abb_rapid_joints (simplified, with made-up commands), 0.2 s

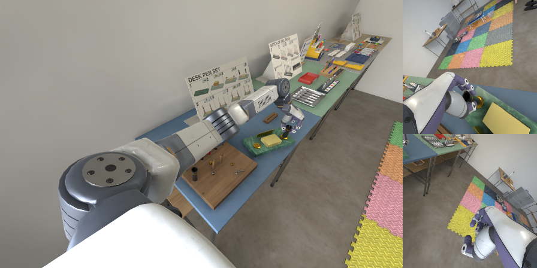R joints 136 76 -126 130 74 -68 56, 470 -300 1012, 0 1 -100, 100 0 0, 11, tips 18 28 107, 18 66 108, 6 43 74, -10 40 66, -21 39 59. L joints 68 18 -28 33 60 -71 -49, 761 247 852, 0 0 -100, -70 71 0, 13, tips 15 -33 124, 24 -60 125, 6 -63 125, -10 -42 57, -22 -42 51. Torso joints 635. Head 51 43. Camera 102 64 1352, 46 56 -69, 78 -63 0
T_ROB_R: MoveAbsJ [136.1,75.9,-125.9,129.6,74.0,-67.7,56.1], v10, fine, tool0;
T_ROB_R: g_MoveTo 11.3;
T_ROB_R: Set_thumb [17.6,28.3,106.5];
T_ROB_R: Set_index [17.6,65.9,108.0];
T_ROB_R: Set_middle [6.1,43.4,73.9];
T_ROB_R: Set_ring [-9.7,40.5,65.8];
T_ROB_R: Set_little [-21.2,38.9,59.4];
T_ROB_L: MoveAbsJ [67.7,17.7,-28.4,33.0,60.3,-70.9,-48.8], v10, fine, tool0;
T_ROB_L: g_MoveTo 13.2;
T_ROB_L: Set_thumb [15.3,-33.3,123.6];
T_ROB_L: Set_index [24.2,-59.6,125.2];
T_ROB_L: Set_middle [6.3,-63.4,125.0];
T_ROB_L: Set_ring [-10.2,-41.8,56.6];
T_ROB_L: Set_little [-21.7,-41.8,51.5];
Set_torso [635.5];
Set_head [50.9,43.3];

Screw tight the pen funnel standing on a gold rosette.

T_ROB_R: MoveAbsJ [136.1,75.8,-125.9,129.6,74.0,-67.7,56.1], v10, fine, tool0;
T_ROB_R: g_MoveTo 11.8;
T_ROB_R: Set_thumb [17.7,28.3,106.6];
T_ROB_R: Set_index [17.5,66.0,108.0];
T_ROB_R: Set_middle [6.1,43.5,74.1];
T_ROB_R: Set_ring [-9.7,40.5,65.6];
T_ROB_R: Set_little [-20.7,39.1,58.9];
T_ROB_L: MoveAbsJ [68.6,17.3,-28.2,30.9,61.1,-71.2,-51.6], v50, fine, tool0;
T_ROB_L: g_MoveTo 15.0;
T_ROB_L: Set_thumb [15.3,-31.2,123.6];
T_ROB_L: Set_index [23.2,-62.6,125.2];
T_ROB_L: Set_middle [6.3,-65.9,124.9];
T_ROB_L: Set_ring [-9.1,-41.7,56.7];
T_ROB_L: Set_little [-21.1,-41.0,52.1];
